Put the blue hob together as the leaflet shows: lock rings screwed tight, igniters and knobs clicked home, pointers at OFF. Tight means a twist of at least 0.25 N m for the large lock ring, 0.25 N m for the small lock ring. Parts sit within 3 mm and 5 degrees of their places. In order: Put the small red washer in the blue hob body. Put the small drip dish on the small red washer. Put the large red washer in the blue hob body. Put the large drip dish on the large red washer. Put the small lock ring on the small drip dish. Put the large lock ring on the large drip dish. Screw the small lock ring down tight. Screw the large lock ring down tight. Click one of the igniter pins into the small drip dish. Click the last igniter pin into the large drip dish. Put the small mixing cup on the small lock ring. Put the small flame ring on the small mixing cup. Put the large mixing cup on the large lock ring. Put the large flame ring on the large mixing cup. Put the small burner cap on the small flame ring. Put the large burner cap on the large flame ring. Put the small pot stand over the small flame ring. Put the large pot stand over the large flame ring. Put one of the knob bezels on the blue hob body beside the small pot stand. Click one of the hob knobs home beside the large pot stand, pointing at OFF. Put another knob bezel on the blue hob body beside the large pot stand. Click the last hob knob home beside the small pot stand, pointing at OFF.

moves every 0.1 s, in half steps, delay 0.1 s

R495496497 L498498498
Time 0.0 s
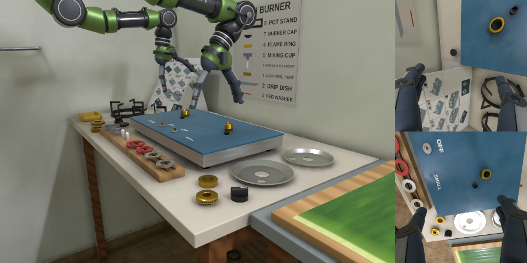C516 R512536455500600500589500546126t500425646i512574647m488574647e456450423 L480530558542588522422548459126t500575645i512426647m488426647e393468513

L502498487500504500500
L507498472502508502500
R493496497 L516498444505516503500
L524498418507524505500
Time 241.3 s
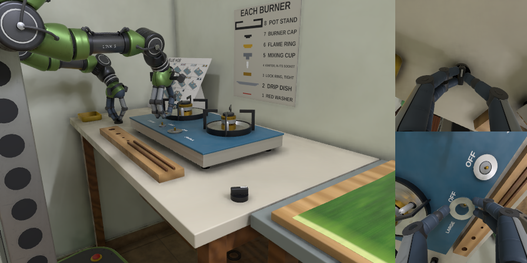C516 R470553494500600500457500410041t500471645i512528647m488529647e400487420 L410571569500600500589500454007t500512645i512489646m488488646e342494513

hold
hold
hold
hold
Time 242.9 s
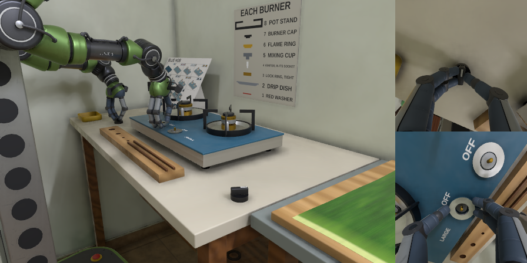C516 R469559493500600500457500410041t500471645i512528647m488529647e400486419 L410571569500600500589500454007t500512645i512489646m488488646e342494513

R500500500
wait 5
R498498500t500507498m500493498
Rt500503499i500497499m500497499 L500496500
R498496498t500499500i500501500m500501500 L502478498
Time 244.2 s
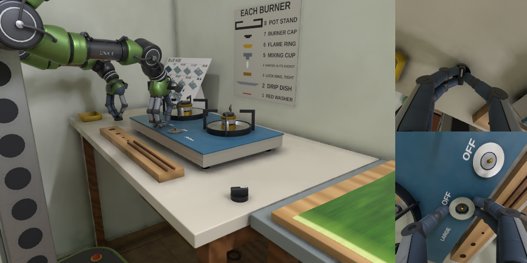C516 R469558493500600500457500410045t500469645i512530647m488531647e400486419 L411566569500600500589500454007t500512645i512489646m488488646e341494512

R536398508500490500500t500498500i500502500 L568420396500512500500
R559392514500470500500 L583438377500520500500
R577402512500448500500 L590456368498526498500
R578422502500420500500 L595474363498530498500
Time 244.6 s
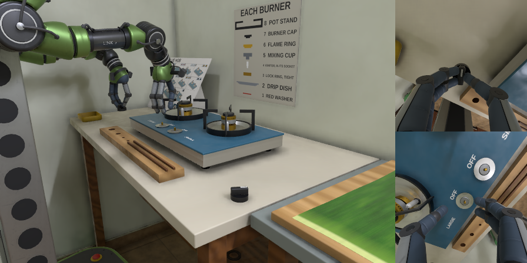C516 R473545494500600500462500407050t500466645i512533647m488533647e400488423 L420553555499600501586501449007t500512645i512489646m488488646e335493515

R567444488500400500500 L596484360498534498500
R549462467500386500500 L596492358498538498500
R538474452502382500500 L596496356498540498500
R546482451504392491500 L595498354498538498500
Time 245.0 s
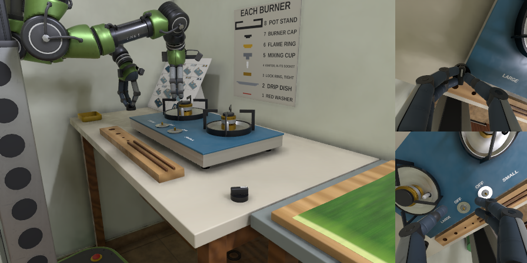C516 R484535494500600500508500400050t500466645i512533647m488533647e409493438 L435550534499600501576501435007t500512645i512489646m488488646e338495525

R563488456508406478500 L595500354498536500500
R587492464510424464500 L596500356498532500500
R608494466508436454500 L594498361498528500500
R617496460502444445500 L584498373498522498500
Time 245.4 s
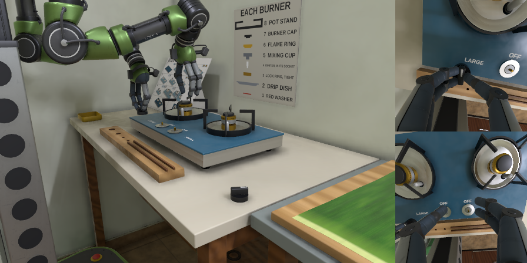C516 R493533487509599505557499418050t500466645i512533647m488533647e418495444 L450550512499600501562501422007t500512645i512489646m488488646e353496529

R617498452493444442500 L574500391
R611498439483442442500 L552504419500508498500
R601498429473440444500 L533508445
R589498419462436450500 L517508470
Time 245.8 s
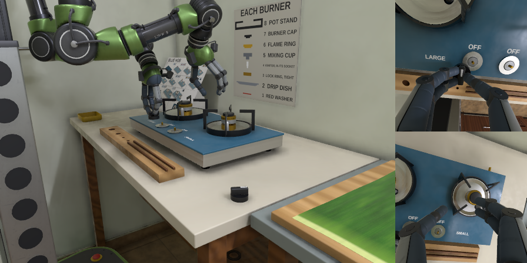C516 R512532480535593511576479439050t500466645i512533647m488533647e424496447 L462550495499600501554501416007t500512645i512489646m488488646e368495526

R578498413455434455500
R562498405446430463500
R549498402442426472500
R534498396438424483500
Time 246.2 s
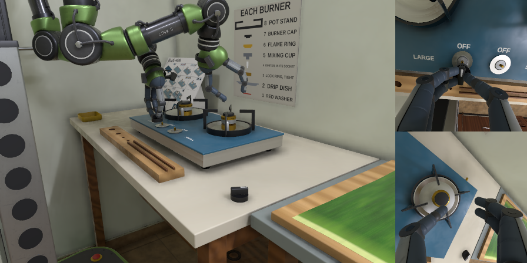C516 R526532467554584508582449475050t500466645i512533647m488533647e427496448 L465551491500600501554501416007t500512645i512489646m488488646e371495525

R519500395436424495500
R505500393436424508500
R491502394438426517500
R477502394442430527500
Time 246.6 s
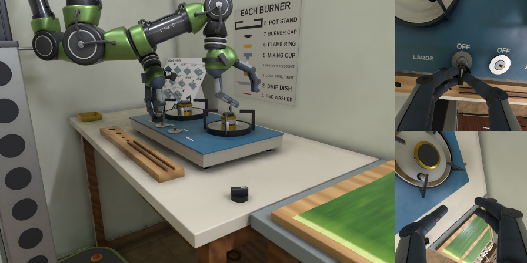C516 R531532451557582504579444526050t500466645i512533647m488533647e429496448 L465551491500600500554500416007t500512645i512489646m488488646e371495525

R465502397448436536500
R455502400455440543500
R446502404464444549500
R437504410476446555500
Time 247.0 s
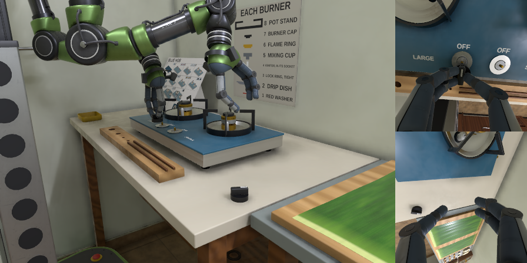C516 R527533434542591498568469566050t500466645i512533647m488533647e432496448 L465551491500600500554500416007t500512645i512489646m488488646e371495525

R431506413484450558500
R434512417494450556500
R446518418501448551500
R473526407503440536500
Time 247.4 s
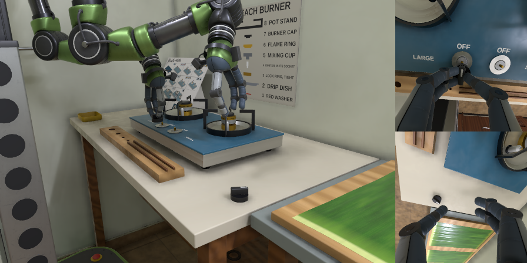C516 R516535419512599497549497587050t500466645i512533647m488533647e435496448 L465551491500600500554500416007t500512645i512489646m488488646e371495525

R501536394502434520500
R511554382499436508500
R511574382498444502500
R500590400498460498500
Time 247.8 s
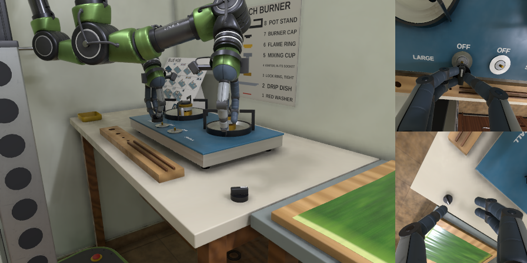C516 R515540405500600500522500598050t500466645i512533647m488533647e437496446 L465551491500600500554500416007t500512645i512489646m488488646e371495525

R495596428500476498500
R492584457
R494564479
R497538492
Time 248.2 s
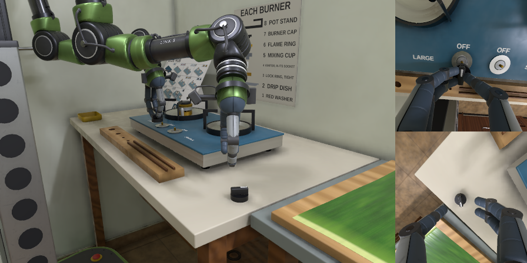C516 R515555391499600500504500600050t500466645i512533647m488533647e438496445 L465551491500600500554500416007t500512645i512489646m488488646e371495525

hold
hold
R496502501
hold
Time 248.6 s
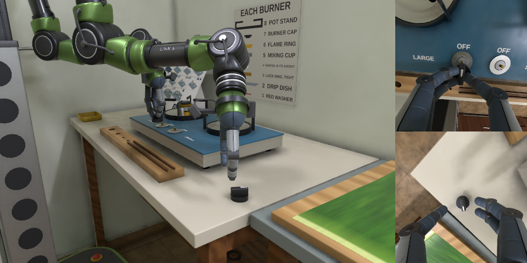C516 R515559391500600500504500600050t500466645i512533647m488533647e438496445 L465551491500600500554500416007t500512645i512489646m488488646e371495525

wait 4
R496496501
L496498501
hold
hold
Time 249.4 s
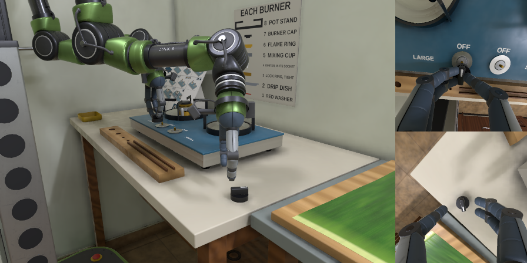C516 R515559391500600500504500600050t500466645i512533647m488533647e438496445 L465551491500600500554500416007t500512645i512489646m488488646e371495525

R496498501
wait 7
L498500500
L502500502
L505500505
L507498507500498500500
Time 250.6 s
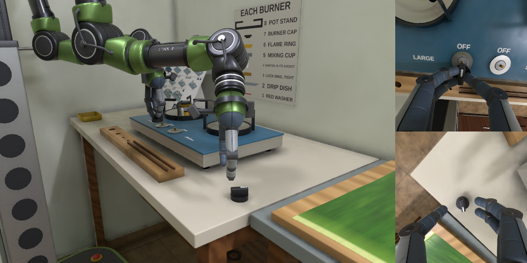C516 R515559391500600500504500600050t500466645i512533647m488533647e437496445 L465551491500600500554500416007t500512645i512489646m488488646e371495525

L509498506
L509498506
L509498506
L509498506500498500500
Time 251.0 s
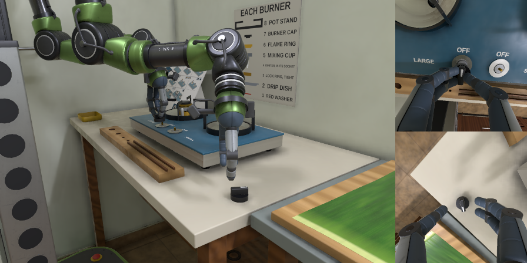C516 R515559391500600500504500600050t500466645i512533647m488533647e437496445 L467551492500600500554500416007t500512645i512489646m488488646e372495525

L507502505
L505506503
L500508502
L498510502
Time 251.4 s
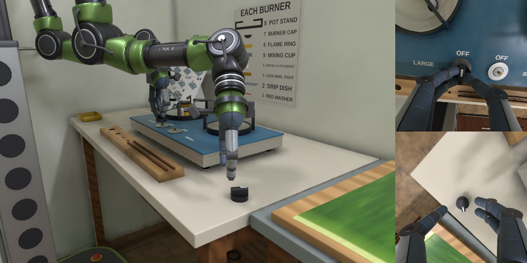C516 R515559391500600500504500600050t500466645i512533647m488533647e437496445 L468552493500600500555501417007t500512645i512489646m488488646e374494525

L496512501
L498512500
L498512500
L498512500
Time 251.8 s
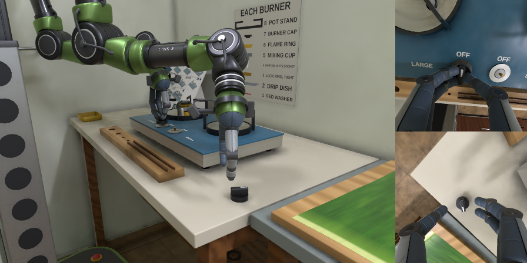C516 R515559391500600500504500600050t500466645i512533647m488533647e437496445 L468554493500600500555501417007t500512645i512489646m488488646e374494525

L496510501
hold
hold
L498498500
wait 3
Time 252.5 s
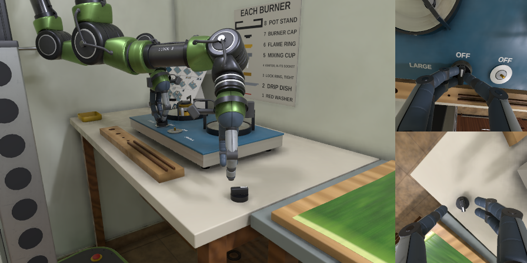C516 R515559391500600500504500600050t500466645i512533647m488533647e437496445 L468555493500600500555501417007t500512645i512489646m488488646e374494525

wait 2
L496500501i500513494m500510496
L496504499
L496508499
L496514501
L496518501
L496522501
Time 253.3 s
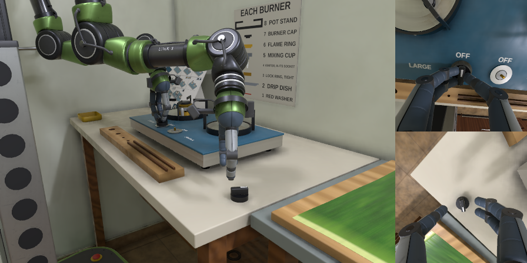C516 R515559391500600500504500600050t500466645i512533647m488533647e437496445 L468555493500600500555500417006t500512645i512489646m488488646e374494525

L496526501
L496530501t500486494i500511496
L494534501
L500500500500500500500
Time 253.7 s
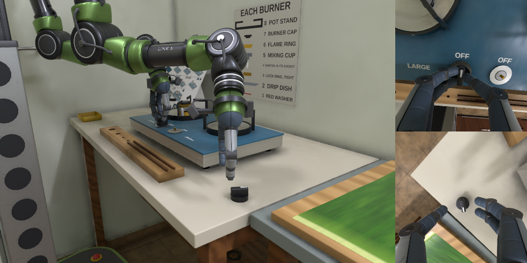C516 R514559391500600500504500600050t500466645i512533647m488533647e437496445 L468556493501600500555500417006t500511644i512488646m488487645e374494525

hold
hold
hold
hold
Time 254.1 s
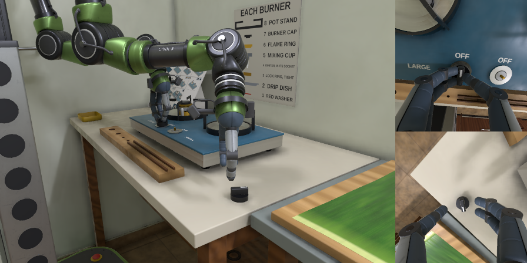C516 R515559391500600500504500600050t500466645i512533647m488533647e437496445 L469556493500600500555500417007t500511644i512487646m488487646e374494525

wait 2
L500498500
L500492500
L500488500
L500484500
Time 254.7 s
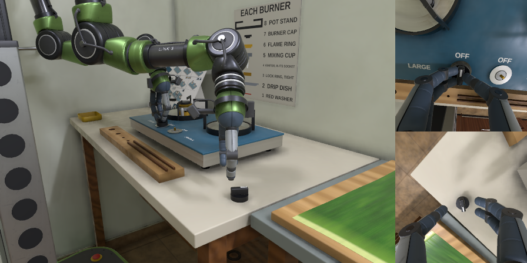C516 R515559391500600500504500600050t500466645i512533647m488533647e437496445 L468555493500600500555500417007t500511645i512487646m488487646e374494525

L498498500
hold
hold
hold
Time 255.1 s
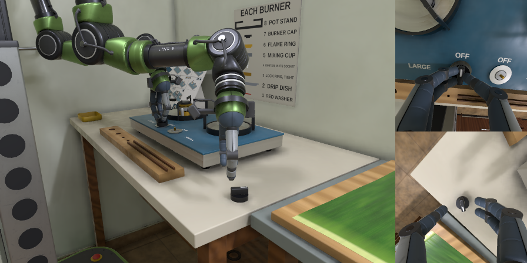C516 R515559391500600500504500600050t500466645i512533647m488533647e437496445 L468555493500600500555500417007t500511645i512487647m488487646e374494525

hold
hold
R506496501500496500500t500503500i500497500m500497500 L500498500t500489495i500510496m500510496
R514498501500492500500t500511500i500488500m500488500 L500496500t500496499i500504499m500504499
R523512504500488500500t500512500m500488500 Lt500501500i500499500m500499500
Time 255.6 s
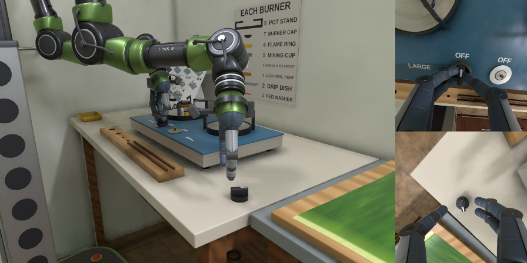C516 R515559391500600500504500600049t500466645i512533647m488533647e437496445 L468555493500600500555500417007t500511645i512487647m488487646e374494525

R527530503500486500500t500511500i500489500m500489500 L500492500t500502500i500498500m500498500
R521538502500488500500t500503499i500497499m500497499 L500474500t500503500i500497500m500497500
R513536502t500502500i500497500m500497500 L494454503t500504500i500497500m500496500
R504524501t500502500m500498500 L481434516i500497500
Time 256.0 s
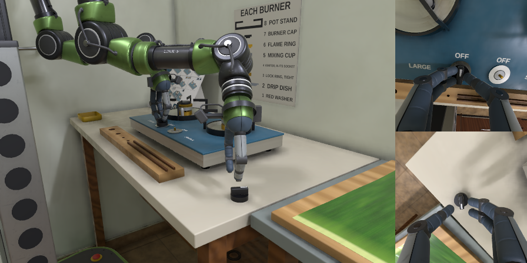C516 R519562391499600500497500600025t500479645i512520646m488520647e440496444 L469554493501600500555500417012t500513645i512484647m488484647e374494525

Rt500505499i500496499m500496499 L459424532t500503500m500499500
Rt500500501i500499500m500499500 L430430560500498500500t500503500
Rt500503499i500497499m500497499 L404442585
Rt500499501i500501501m500501501 L383462603500496502500
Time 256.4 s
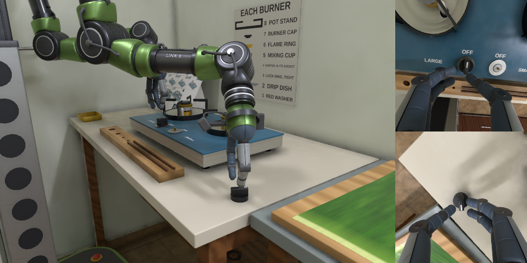C516 R520565391499600500496500600020t500481645i512518646m488518646e441496444 L463542498501600500555499417019t500518645i512482647m488482647e365496528

Ri500500501m500500501 L372478613500494502500
L365490618500492502500
L363496621500492502500
L363498621500492502500
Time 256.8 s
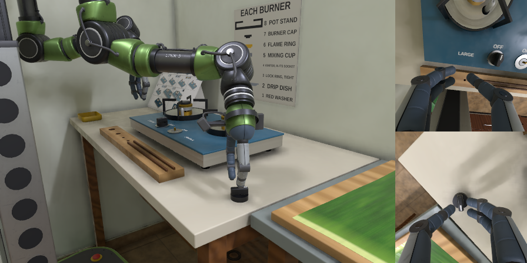C516 R520565392499600500496500600020t500480646i512518647m488518647e441496444 L444539516501600499558499419020t500519645i512482647m488482647e345496529

L365500616500492502500
L377500604
L394502589502496500500
L423506567
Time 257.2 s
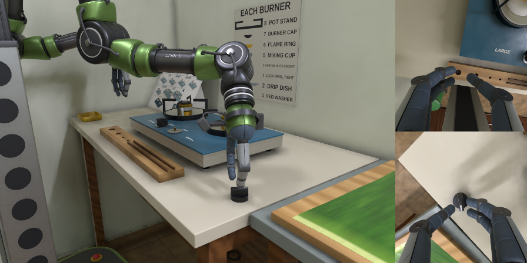C516 R520565392499600500496500600020t500480646i512518647m488518647e441496444 L426539532500600499561499421020t500519645i512482647m488482647e333493523

L447512544
L470512526
hold
hold
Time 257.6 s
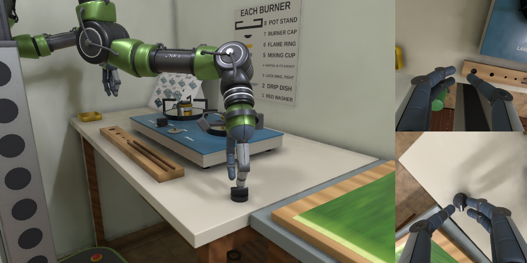C516 R519565391499600500496500600020t500480646i512518647m488518647e441496444 L416540540501600500562499421020t500519645i512482647m488482647e329491515

hold
hold
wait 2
R500512500500500498500
R500524500
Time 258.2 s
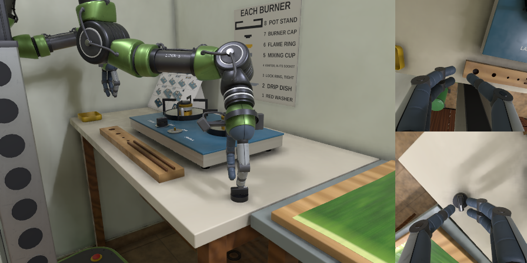C516 R520566392500600500496500600020t500480646i512518647m488518647e441496444 L416540541500600500562500421020t500519645i512482647m488482647e328491515

R500530500
R500526500t500505500i500495500m500495500
R498520500t500506500i500494500m500494500
Rt500506500i500494500m500494500
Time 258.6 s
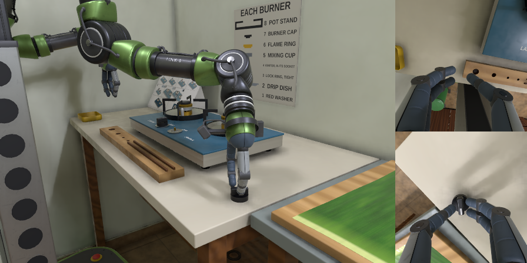C516 R520570392500600500496500600013t500484646i512515647m488514647e442495443 L416540541500600500562500421020t500519645i512482647m488482647e328491515

Rt500506500i500494500m500494500
Rt500501500i500497500m500499500
Rt500506497i500495498m500495498
R498498500t500512494i500491495m500491495
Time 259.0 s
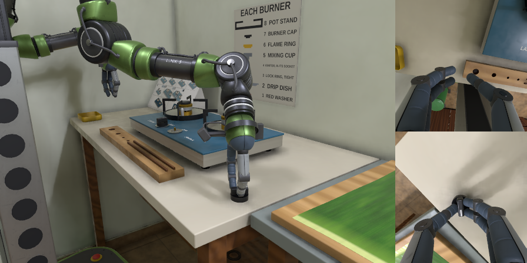C516 R520571392500600500496500600009t500486646i512512647m488512647e442495443 L416540541500600500562500421020t500519645i512482647m488482647e328491515

R498480502t500516492i500488494m500488494
R498458509t500515493i500489495
R497430529t500514494
R496414556500498500500m500488495
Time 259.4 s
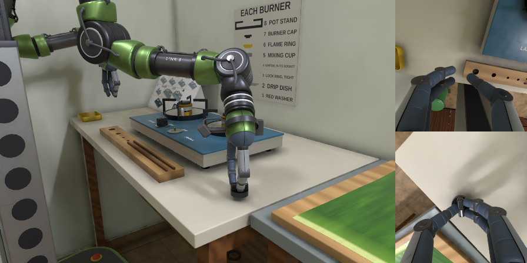C516 R520568392500600500496500600007t500488645i512512646m488511646e441496443 L416540541500600500562500421020t500519645i512482647m488482647e328491515

R495412592500494500500
R488422624500488500500
R480438648502482500500
R472456658502476500500
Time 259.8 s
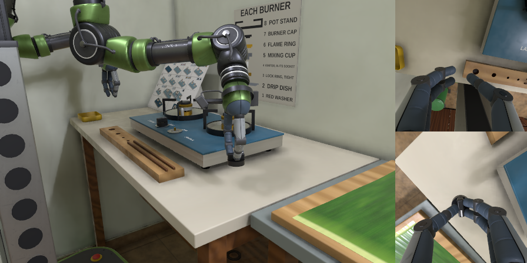C516 R519554409500600499491501600007t500488645i512512646m488511646e433496448 L416540541500600500562500421020t500519645i512482647m488482647e328491515

R462470661502470500500
R452482659502464500500
R441490657502462500500
R433496655502460502500
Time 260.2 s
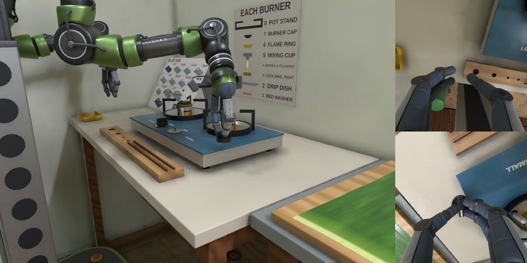C516 R514550431501600499476501597007t500488645i512512646m488511646e424496448 L416540541500600500562500421020t500519645i512482647m488482647e329491515

R424498650502460502500
R417500645502462502500
R408500639502468500500
R402502632502472500500
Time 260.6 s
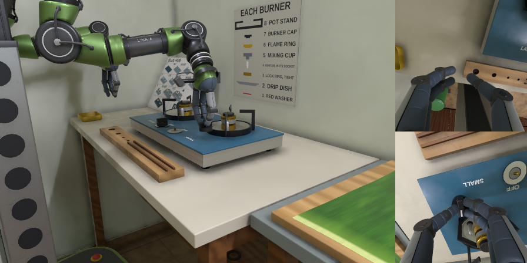C516 R502550455500600499457501590007t500488645i512512646m488511646e414495443 L416540541500600500562500421020t500519645i512482647m488482647e329491515

R406502617502480500500
R414502597502486502500
R433506569
R455512545
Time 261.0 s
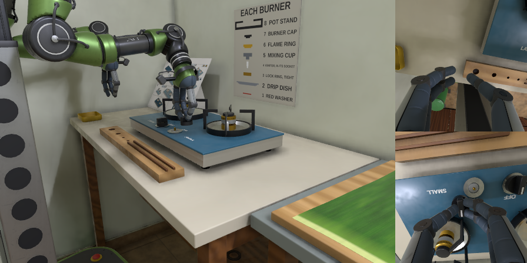C516 R488550472501600500448501585007t500488645i512512646m488511646e412493434 L416540541500600500562500421020t500519645i512482647m488482647e329491515

R474512525
hold
hold
hold
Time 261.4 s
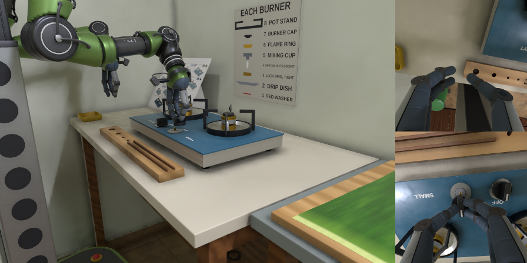C516 R484551477500600500447500585007t500488645i512511646m488511646e413493431 L416540541500600500562500421020t500519645i512482647m488482647e328491515

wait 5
R502500500
hold
hold
hold
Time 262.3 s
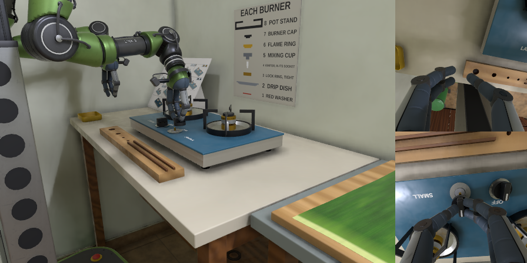C516 R484551477500600500447500585007t500488645i512511646m488511646e413493431 L416540541500600500562500421020t500519645i512482647m488482647e328491515

hold
R498500498
R493500495
R491500494500498500500
R488498492
R486498492t500513495i500488495
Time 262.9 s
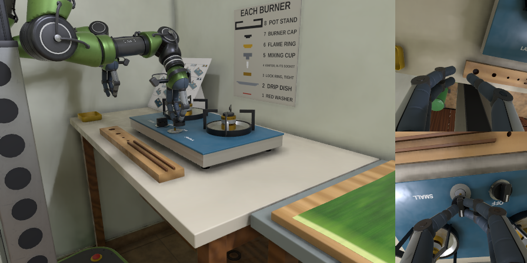C516 R484552476500600500446500584007t500488645i512511646m488511646e413493431 L416540541500600500562500421020t500519645i512482647m488482647e328491515

R486498492
R486500492
R486500492
R489502494
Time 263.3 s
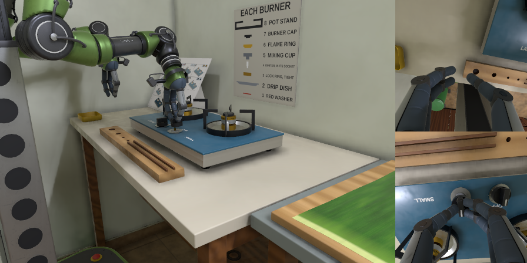C516 R482551475500600500446500584007t500488645i512511646m488511646e411492429 L416540541500600500562500421020t500519645i512482647m488482647e328491515

R493506495
R495512497
R498514498
R500516498
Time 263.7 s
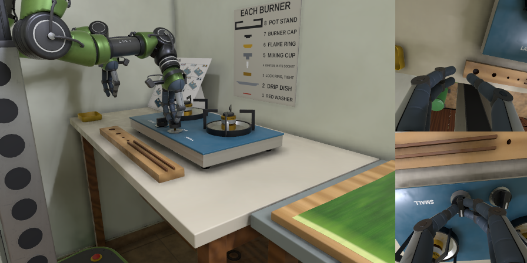C516 R481553475500600500446500584007t500488645i512511646m488511646e411492428 L416540541500600500562500421020t500519645i512482647m488482647e328491515

R500516498
R500514498
hold
hold
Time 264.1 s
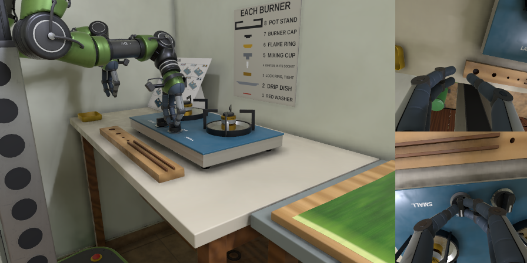C516 R481555474500600500446500584007t500488645i512511646m488511646e411492428 L416540541500600500562500421020t500519645i512482647m488482647e328491515

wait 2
R500506500
R500512500
R500516500
R500520500
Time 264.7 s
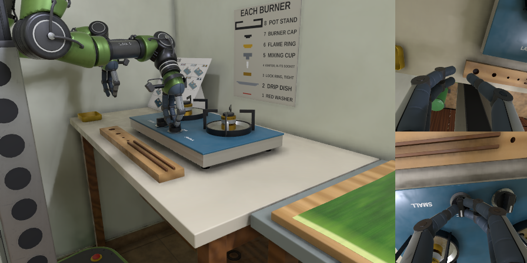C516 R481555474500600500446500584006t500488645i512511646m488511646e411492428 L415540541500600500562500421020t500519645i512482647m488482647e328491515

R500524500
R500528500t500514494i500489496
R500532500
R500536500
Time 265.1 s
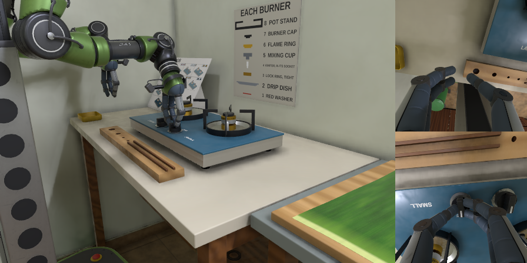C516 R481556474501600500446500584006t500488645i512511646m488511646e411492428 L415540541501600500562500421020t500519645i512482647m488482647e328491515

R502500500
R502500500
hold
R502502500500500500500
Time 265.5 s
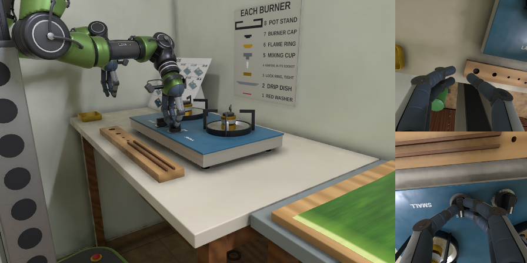C516 R481556474500600500446500584006t500488644i512511646m488511646e411492428 L415540541501600500562500421020t500519645i512482647m488482647e328491515

hold
hold
R500502500
R500496500
